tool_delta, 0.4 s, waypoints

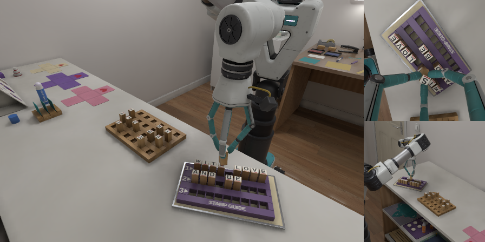R 109 358 398, 0 100 0, -99 0 -16, 16, tips 0 -13 199, 14 7 199, -14 7 199. Base. Camera 477, 0 56 83, 100 0 0

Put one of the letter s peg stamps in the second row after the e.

R552450510500501543485t500502499i495498498m506498499 B500500500
